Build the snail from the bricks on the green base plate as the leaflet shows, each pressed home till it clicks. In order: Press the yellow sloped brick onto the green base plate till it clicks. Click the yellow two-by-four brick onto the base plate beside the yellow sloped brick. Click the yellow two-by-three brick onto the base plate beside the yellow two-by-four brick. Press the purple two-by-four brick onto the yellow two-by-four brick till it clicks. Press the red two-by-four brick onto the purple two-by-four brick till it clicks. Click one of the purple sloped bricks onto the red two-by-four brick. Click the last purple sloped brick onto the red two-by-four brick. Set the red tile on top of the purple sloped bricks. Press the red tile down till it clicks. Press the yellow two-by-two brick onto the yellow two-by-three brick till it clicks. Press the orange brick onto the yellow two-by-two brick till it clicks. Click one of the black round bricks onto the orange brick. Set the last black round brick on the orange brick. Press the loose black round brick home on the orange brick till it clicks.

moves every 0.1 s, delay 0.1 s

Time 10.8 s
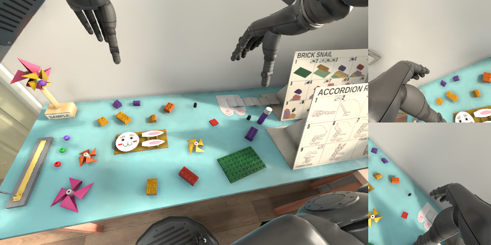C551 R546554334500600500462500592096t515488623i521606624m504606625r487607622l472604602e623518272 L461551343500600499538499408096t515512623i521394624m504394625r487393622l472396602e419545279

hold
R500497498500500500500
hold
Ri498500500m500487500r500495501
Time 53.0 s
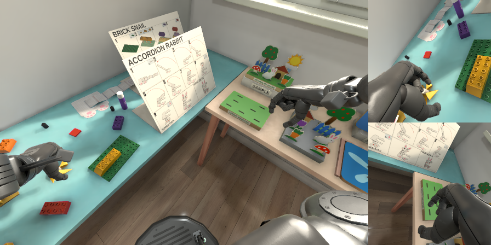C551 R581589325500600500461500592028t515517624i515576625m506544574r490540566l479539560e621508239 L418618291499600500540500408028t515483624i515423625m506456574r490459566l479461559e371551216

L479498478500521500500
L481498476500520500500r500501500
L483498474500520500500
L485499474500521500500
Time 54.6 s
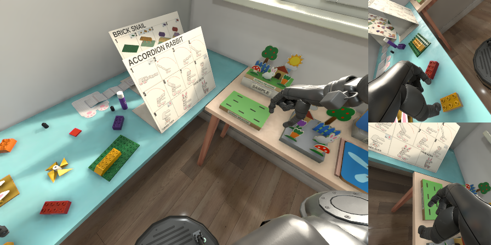C551 R581589325500600500461500592028t515517624i515576625m506544574r490540566l479539560e621508239 L400618245500600501434500425028t515483624i515423625m506456574r490460566l479461560e389566153

L499508494
hold
hold
hold
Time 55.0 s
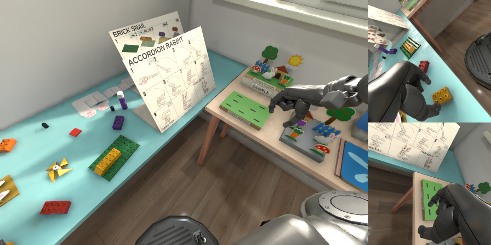C551 R581589325500600500461500592028t515517624i515576625m506544574r490540566l479539560e621508239 L399621241500600500428500431028t515483624i515423625m506456574r490460566l479461560e390566152

hold
hold
L500500502
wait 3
L500507501e501504501
L501514502
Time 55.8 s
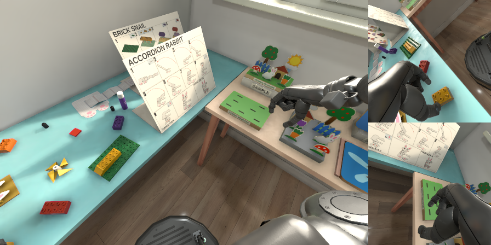C551 R581589325500600500461500592028t515517624i515576625m506544574r490540566l479539560e621508239 L400621242500600500428500431028t515483624i515423625m506456574r490460566l479461560e390566152

L501519502
L500520501
L500519500
L500516501
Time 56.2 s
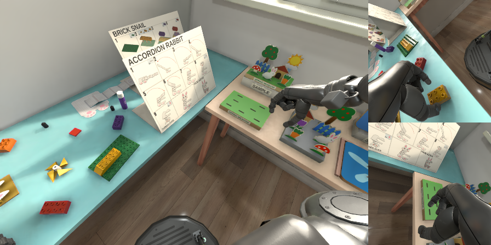C551 R581588325500600500461500592028t515517624i515576625m506544574r490540566l479539560e621508239 L400626242500600500428500431028t515483624i515423625m506456574r490460566l479461560e389566153

L500509501
hold
hold
hold
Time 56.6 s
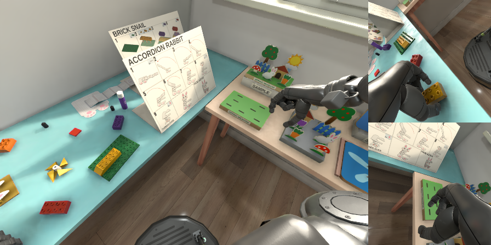C551 R581588325500600500461500592028t515517624i515576625m506544574r490540566l479539560e621508239 L400632242500600500428500431028t515483624i515423625m506456574r490460566l479461560e389565154

Lt500496500i500505500
hold
Lt500496500i500505500
Lt500497500i500505500
Lt500497500i500505500
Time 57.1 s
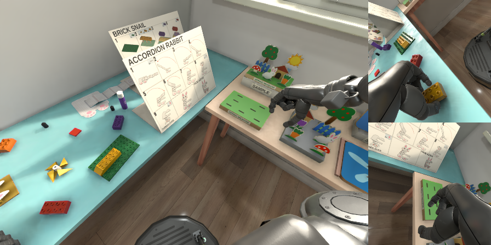C551 R581588325500600500461500592028t515517624i515576625m506544574r490540566l479539560e621508239 L400632242500600500428500431022t515479624i515428625m506456574r490460566l479461560e389565154

Lt500497500i500505500
Lt500497500i500506500
Lt500497500i500503500
Lt500495499i501506498r500500499l500500499
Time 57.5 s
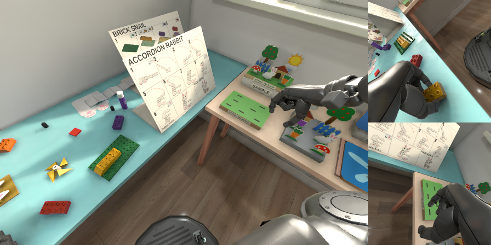C551 R581588325500600500461500592028t515517624i515576625m506544574r490540566l479539560e621508239 L400632242500600500428500431018t515477624i515433626m506456574r490460566l479461560e389565154

Lt501489498i502512497m500500497r500500497l500500497
Lt501483496i503517495l501500497
Lm500500497r500500497
L500494501500501500500t501482496i502517495m500500497r500500497l501499498
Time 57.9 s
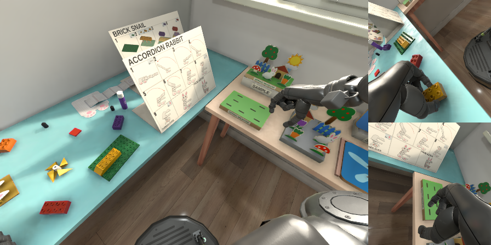C551 R581588325500600500461500592028t515517624i515576625m506544574r490540566l479539560e621508239 L400632242500600500428500431016t515476624i516435625m507456571r490460564l479460557e389565154

L501485502m500500497r500500497l500500498
L507478511500505500500m500500497r500500497l500500498
L516477525500511500500m500500497r500500497l500500498
L524481538500517500500
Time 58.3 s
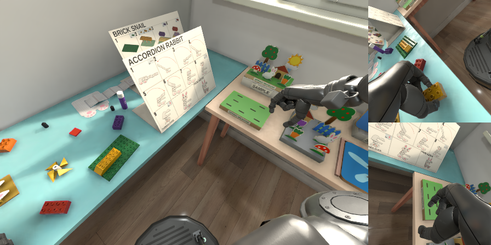C551 R581588325500600500461500592028t515517624i515576625m506544574r490540566l479539560e621508239 L402626244500600500425500434016t515476624i515435625m507456568r491460560l479460555e388565155

L528487544500519500500m500500497r500499497l500499498
L530491546500520500500
L531494546500520500500m500500497l500499498e474475574
L530496545500520500500m500499498r499499499e483475578
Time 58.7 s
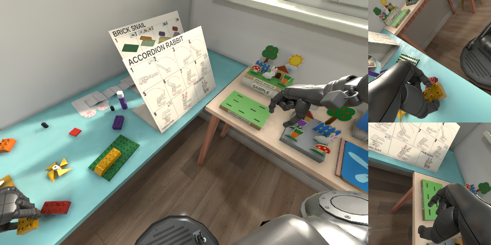C552 R581588325500600500461500592028t515517624i515576625m506544574r490540566l479539560e621508239 L413621261500600500410500456016t515476624i515435625m507456565r491459557l479459552e375558177

L529496545501520500500e491478576
L530497545501521499500e498483575
L530497544501521499500r500498499l500499499e506489575
L530497545500520500500e512493573
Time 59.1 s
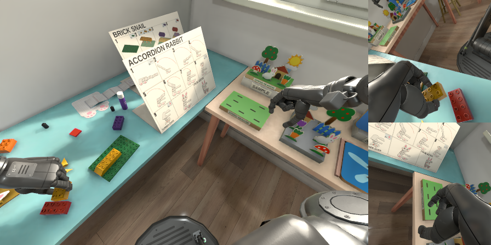C551 R581589325500600500461500592028t515517624i515576625m506544574r490540566l479539560e621507239 L425620279500600500401500484016t515476624i515435625m507455563r490459557l478459552e370549208

L530496545501520500500e518496570
L529497544501520500500e523500566
L529497544501520500500e528501563
L529498543500520500500e532504559
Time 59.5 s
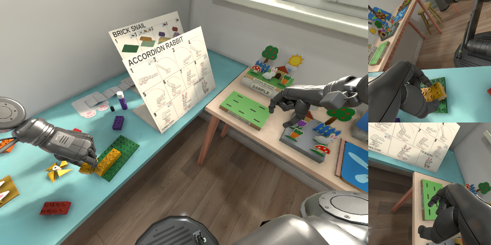C551 R581589325500600500461500592028t515517624i515576625m506544574r490540566l479539560e620507239 L437619297500600500401500512016t515476624i515435625m507455563r490457556l478458551e377547236

L528499542500519500500e536507555
L525501537500517500500e536509547
L521503531501514500500e533509538
L516506524501512500500e528509528
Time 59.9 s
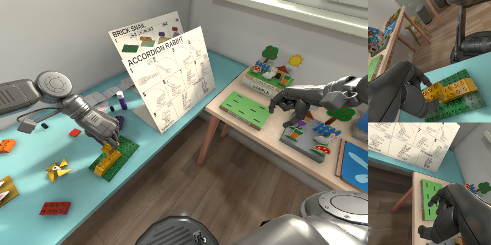C552 R581589325500600500461500592028t515517624i515576625m506544574r490540566l479539560e620508239 L448619313500600500407500537016t515476624i515435625m507455563r490457556l478458551e391550259

L512512519501509500500e525511524
L508516513500506500500
L503520505500503500500
L500516501
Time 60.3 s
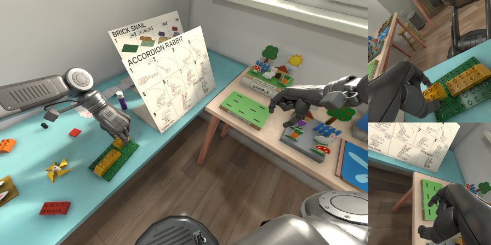C552 R581589325500600500461500592028t515517624i515576625m506544574r490540566l479539560e620507238 L452624320500600500412500547016t515476624i515435625m507455563r490457556l478458551e401554269

L499509499
hold
hold
hold
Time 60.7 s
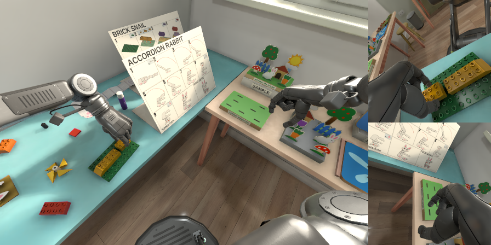C552 R581589325500600500461500592028t515517624i515576625m506544574r490540566l479539560e620507238 L452628321500600500412500548016t515476624i515435625m507455563r490457556l478458551e402557269

hold
hold
L499498498
L499498497
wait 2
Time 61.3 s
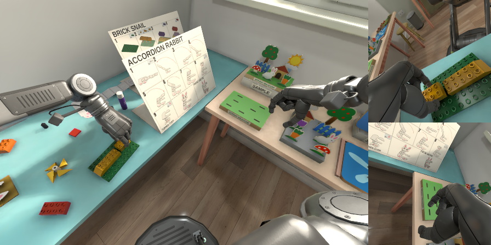C552 R581589325500600500461500592028t515517624i515576625m506544574r490540566l479539560e620508238 L452628320500600500412500548016t515476624i515435625m507455563r490457556l478458551e402557269

hold
L498501497
L497503494499499501500
L497504495
L499503497500500501500
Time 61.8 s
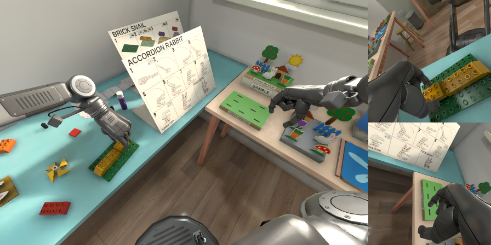C552 R581589325500600500461500592028t515517624i515576625m506544574r490540566l479539560e620508238 L452629319499600499412500547016t515476624i515435625m507455563r490457556l478458551e401557268

L500502499
L500502499
hold
hold
L499503500t503478493i504520493
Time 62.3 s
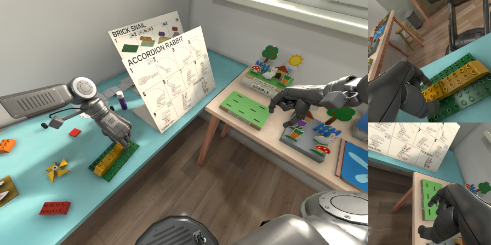C552 R581589325500600500461500592028t515517624i515576625m506544574r490540566l479539560e620508239 L452630319499600500412499547016t515476624i515435625m507455563r490457556l478458551e401558269

L499506500t504466487i506532486m500500501r500500501l501501501
L499508500t505461483i507537482
L498510499t504461483i506538481m499500500
L498511499i507538481m500500499r500500499
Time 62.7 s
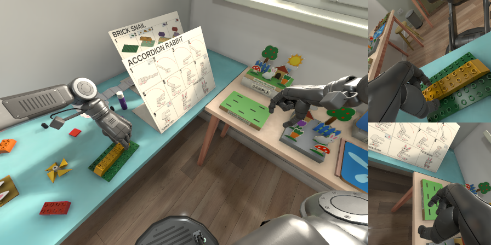C551 R581589325500600500461500592028t515517624i515576625m506544574r490540566l479539560e620508239 L451631319499600500412499547015t516474624i515435625m507455564r490457557l479459551e401558269

L498511499l500500499e502503502
L498512499
hold
hold
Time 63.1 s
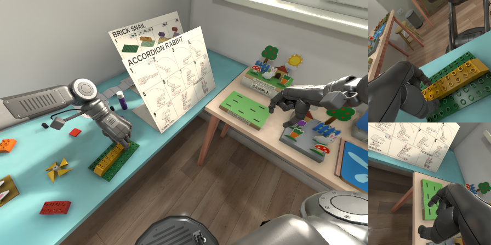C551 R581589325500600500461500592028t515517624i515576625m506544574r490540566l479539560e620508239 L451631319499600500412499547014t516474624i515435625m507455563r490457556l478459551e401558270

hold
L499507499
L499501499
L499501499
L499501499
hold
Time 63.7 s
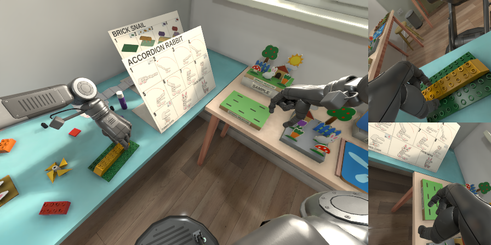C552 R581589325500600500461500592028t515517624i515576625m506544574r490540566l479539560e620508238 L451630319499600500412499547015t516474624i515435625m507455563r490457556l478459551e401558269

hold
Lt501479494i503521493
L499500499t500499500i500501500
Lt500501500i500499500
L499499500t500501500i500498500
Lt500501500i500499500
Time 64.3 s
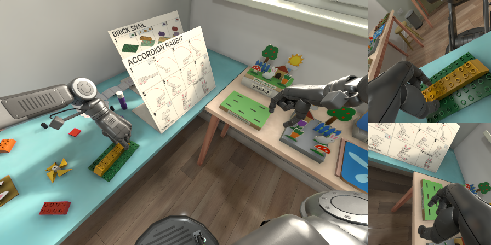C552 R581589325500600500461500592028t515517624i515576625m506544574r490540566l479539560e620508238 L451630319499600500412499547018t515476624i515433626m507455563r490457556l478459551e401558269

L500497499t500502500i500498500
L500489499t500508500i500492500m500501504r500500503l500500502
L499480501500499500500t500507500i500491500m500501506r500501503l500501503
L495475511500494500500t500504500i500494500r500502507l501502506e501487500
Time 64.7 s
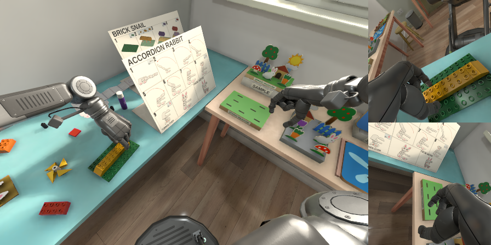C552 R581589325500600500461500592028t515517624i515576625m506544574r490540566l479539560e620508238 L452628319499600500412499547025t515481624i515427626m507456565r490458557l478459552e401557268

L490475522500488500500m500500506r500501504l500501504e504488502
L486480531500484499500m500500506r500501503e507493505
L485487534500482499500r500500502l500500502
L485493535501481500500
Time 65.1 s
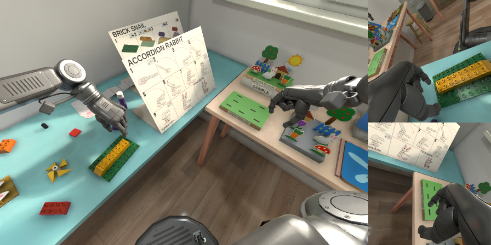C552 R581589325500600500461500592028t515517624i515576625m506544574r490540566l479539560e620507239 L447619328499600499405500532028t515483624i515423626m507457572r490459562l478460556e402553269

L485495535501481500500r500500502
L485499534501482500500r500500502l500500502
L487502531501483500500
L490508523501487500500r500500502
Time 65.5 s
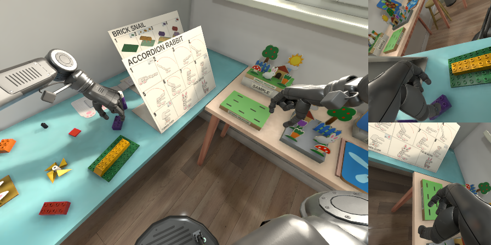C552 R581589325500600500461500592028t515517624i515576625m506544574r490540566l479539560e620508238 L442618342500600499400500506029t515483624i515423626m507456574r490459565l478460559e407555273

L493511514501492500500l501501501
L496508506
L499502501500499500500
hold
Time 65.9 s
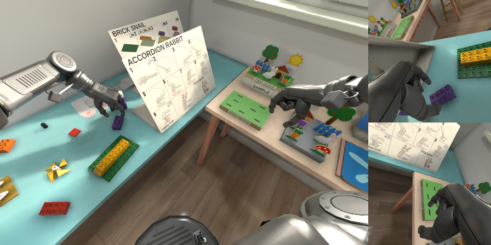C552 R581589325500600500461500592028t515517624i515576625m506544574r490540566l479539560e620508238 L439621348500600500400500496029t515483624i515423626m507456574r490460566l479461560e412559275

hold
hold
L500506499
L501513498501500500500
L501518498501501500500
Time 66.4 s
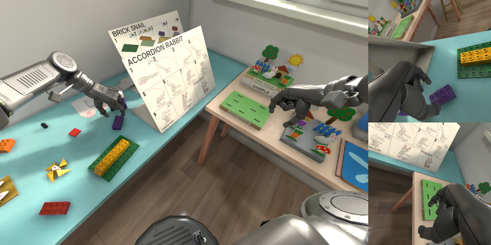C552 R581589325500600500461500592028t515517624i515576625m506544574r490540566l479539560e620508238 L440622348500600500400500496029t515483624i515423626m507456574r490460566l479461560e412560276

L500518498
L501518498
L500515498
L500508499
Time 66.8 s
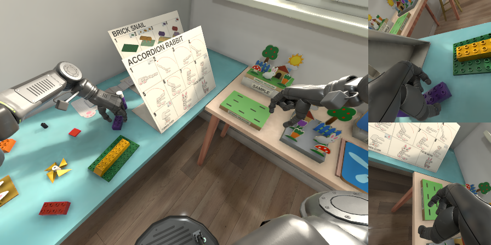C552 R581589325500600500461500592028t515517624i515576625m506544574r490540566l479539560e620507238 L440630347500600500400500497029t515483624i515423626m507456574r490460566l479461560e413565276

hold
L500499499
hold
hold
Lt500495500i500506500
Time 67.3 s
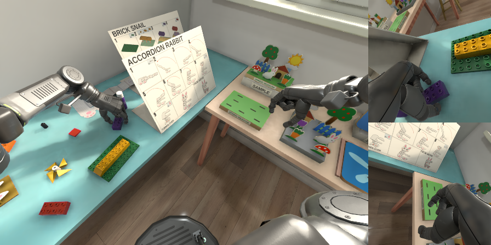C552 R581589325500600500461500592028t515517624i515576625m506544574r490540566l479539560e620508238 L440632347500600500400500497029t515483624i515423626m507456574r490460566l479461560e413566276

hold
Li500507500
Lt500496500i500507500
Lt500496500i500507500
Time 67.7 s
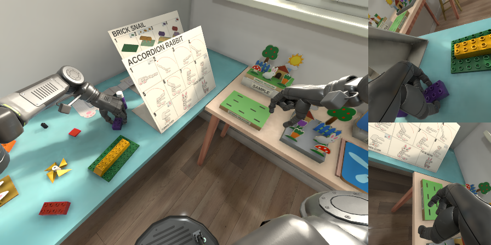C552 R581589325500600500461500592028t515517624i515576625m506544574r490540566l479539560e620508238 L440632347500600500400500497021t515479624i515430626m507456574r490460566l479461560e413566276

Li501507500
Lt500498500i501504499
Lt500491498i501510497m499500499r500500498l500499498
Lt501484496i502515495m500500497r500500497l501500497
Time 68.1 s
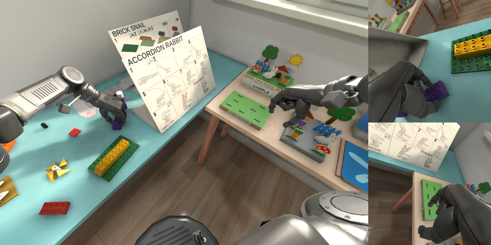C552 R581589325500600500461500592028t515517624i515576625m506544574r490540566l479539560e620508238 L440632347500600500400500497018t515478625i515434626m507456574r490460566l479461560e413566276

Lt501482495i502517494
L499494499t502481495i503518494m500500497r500500497l501500497
L500486499m500500497r499500497
L501477491500503500500t502482496m500500497l500500497
